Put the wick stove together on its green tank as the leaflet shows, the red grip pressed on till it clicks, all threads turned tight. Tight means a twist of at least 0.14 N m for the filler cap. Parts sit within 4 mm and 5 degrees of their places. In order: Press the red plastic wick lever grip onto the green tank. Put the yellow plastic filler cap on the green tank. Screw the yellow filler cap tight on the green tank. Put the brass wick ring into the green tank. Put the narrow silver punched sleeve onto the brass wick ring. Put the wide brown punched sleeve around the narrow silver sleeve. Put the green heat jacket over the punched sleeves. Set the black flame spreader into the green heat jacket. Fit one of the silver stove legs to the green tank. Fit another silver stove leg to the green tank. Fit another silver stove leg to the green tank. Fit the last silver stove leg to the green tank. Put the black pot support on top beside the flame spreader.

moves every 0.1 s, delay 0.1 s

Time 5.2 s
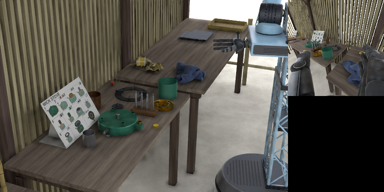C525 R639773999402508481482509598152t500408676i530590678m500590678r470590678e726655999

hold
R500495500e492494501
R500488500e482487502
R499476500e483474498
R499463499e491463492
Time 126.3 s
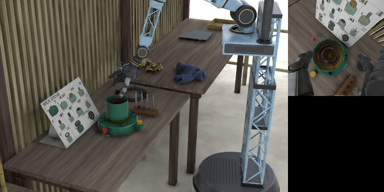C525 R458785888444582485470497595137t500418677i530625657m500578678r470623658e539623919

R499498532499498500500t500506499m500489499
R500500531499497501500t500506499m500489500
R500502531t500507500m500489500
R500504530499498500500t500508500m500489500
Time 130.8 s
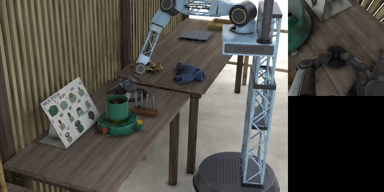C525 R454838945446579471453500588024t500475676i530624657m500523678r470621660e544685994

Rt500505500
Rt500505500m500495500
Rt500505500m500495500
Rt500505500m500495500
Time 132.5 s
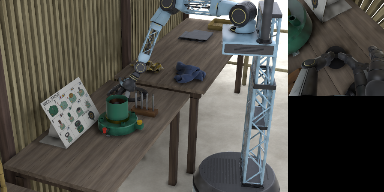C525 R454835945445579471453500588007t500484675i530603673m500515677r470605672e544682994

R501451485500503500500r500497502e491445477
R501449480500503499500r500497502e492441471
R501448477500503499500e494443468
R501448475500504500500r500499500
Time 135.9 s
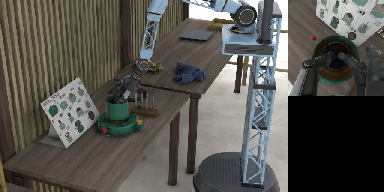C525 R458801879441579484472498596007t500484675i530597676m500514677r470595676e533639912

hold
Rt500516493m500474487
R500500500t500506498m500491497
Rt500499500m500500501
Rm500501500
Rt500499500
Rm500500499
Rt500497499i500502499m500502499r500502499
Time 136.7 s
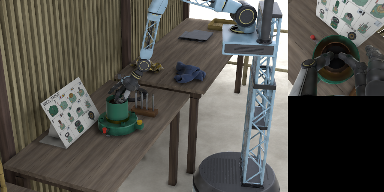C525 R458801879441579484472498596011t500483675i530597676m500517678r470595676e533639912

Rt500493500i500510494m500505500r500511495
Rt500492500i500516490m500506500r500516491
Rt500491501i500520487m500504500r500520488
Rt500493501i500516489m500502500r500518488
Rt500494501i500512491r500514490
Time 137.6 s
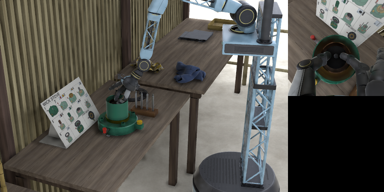C525 R458801879441579484472499596027t500472676i530623658m500523678r470623659e533639912

R500496500t500500501
R501490500500501500500t500501501
R504479503500502500500t500502500r500501500
R511472507500503501500t500500499m500503501
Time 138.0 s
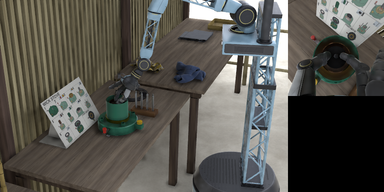C525 R458800879441579484473499596027t500472676i530625657m500523678r470624657e534637912

R522475515500506501500
R534485521500508500500m500503500
R541493525500509500500t500499500
R544498528500509500500
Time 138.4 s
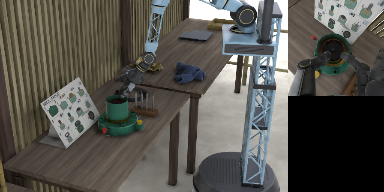C525 R467790885440579489480499598029t500473676i530625657m500525678r470625657e538626913

R545500529500509501500e503492504
R545502529500509501500
R545505528500509500500
R545507528500509500500
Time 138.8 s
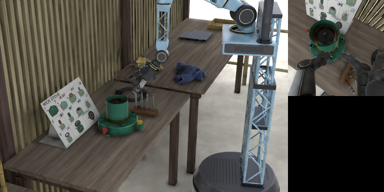C525 R485790896438578496493499600030t500472676i530625657m500526678r470625657e540622915

R544510528500509500500
R543512527500509500500e493514506
R542514526500509500500e491519505
R539515525500509501500e489522506
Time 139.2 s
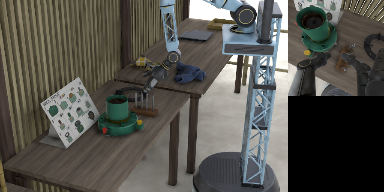C525 R504794908438578504506500600030t500472676i530625657m500526678r470625657e538626919

R530513519500507501500
R519509512500504500500
R509505506
hold
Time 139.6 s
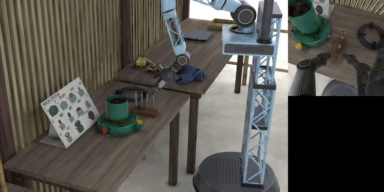C525 R517799916438578509515500599030t500472676i530625657m500526678r470625657e534633922

R501501501
hold
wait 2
R499503500
R498508500
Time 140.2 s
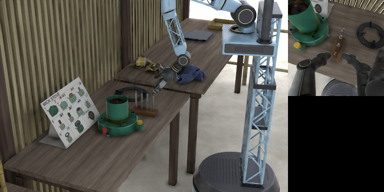C525 R518799917438578510516500599030t500472676i530625657m500526678r470625657e534634923

R497516501
R495522501
R494525501
R495524501
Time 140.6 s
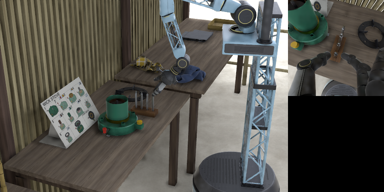C525 R516805917438578510516500599030t500472676i530625657m500526678r470625657e531640923

R497519500e495520496
R497512500e497512496
hold
R500501501
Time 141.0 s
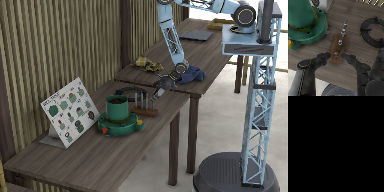C525 R515814917438578510515500599030t500472676i530625657m500526678r470625657e529649922

hold
R500500500t500503500m500497500
Rt500505500m500496500
Rm500496500
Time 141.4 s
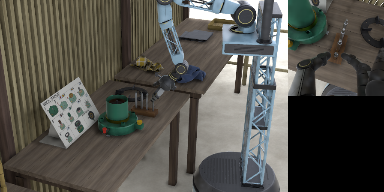C525 R514814917438578510516500599030t500472676i530625657m500526678r470625657e529649922

Rt500505500m500496500
Rt500505500m500496500
Rt500505500m500496500
Rt500505500m500496500
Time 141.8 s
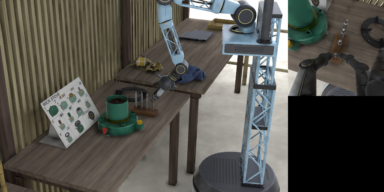C525 R514814917438578510516500599019t500478676i530625657m500521678r470625657e529649922

Rt500505500m500496500
Rt500505500m500496500
Rt500502500m500499500
Rt500507497i500498501m500488495r500498501
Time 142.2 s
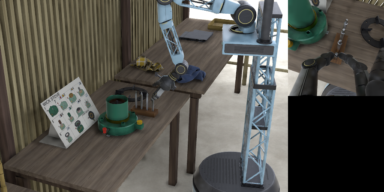C525 R514814917438578510516500599011t500483676i530625657m500517678r470625657e529649922

Rt500515493i500495504m500475488r500495505
Rt500522489i500492507m500465481r500493506
Ri500492506m500467482r500492506
Ri500492506m500467482r500492506
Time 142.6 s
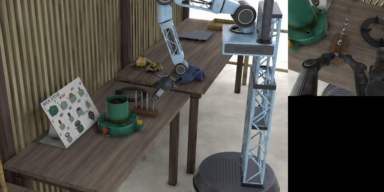C525 R514814917438578510516500599007t500485675i530619662m500515677r470620661e529649922

Rt500521490i500492506r500492506
Ri500492505r500492505
Ri500492505r500492505
Ri500492505r500492505
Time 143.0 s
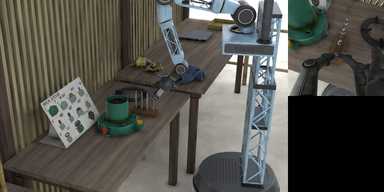C525 R514814917438578510516500599007t500485675i530609669m500515677r470609669e529649922

R500497500i500492505r500492505
R500493500i500492504r500492505
R501485499i500496502
R501473497i500498501
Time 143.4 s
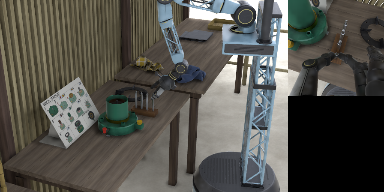C525 R514812917438578510516500599007t500485675i530599675m500515677r470600674e529648922

R503464489500499500500i500497501
R506460477501498500500
R509462467501496500500
R510464459501495500500e521463469
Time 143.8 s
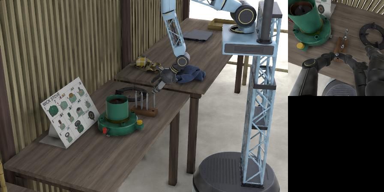C525 R516797911438578509514499599007t500485675i530596676m500515677r470598675e534634920

R508467456500495500500e523465466
R505469454500495500500e524466468
R497471453501494500500
R488475453501493500500
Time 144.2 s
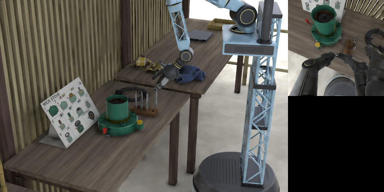C525 R519784892437578504506499600007t500485675i530596676m500515677r470598675e543619907

R479479454500493500500
R470484456500494500500
R463488460500494499500
R458492463500494499500
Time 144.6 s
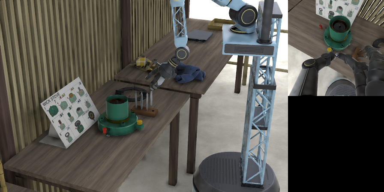C525 R509776873437578499497498600007t500485675i530596676m500515677r470598675e551609898

R455495466500494500500
R453498469500494500500
R450501473500494500500
R448504479500494500500e493515491
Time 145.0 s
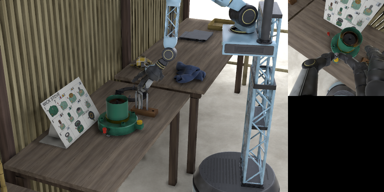C525 R490774859438578495488498599007t500485675i530596676m500515677r470598675e553610893

R447507485500494500500e489519494
R446509491501493501500
R446513499500493501500
R446516507500493500500
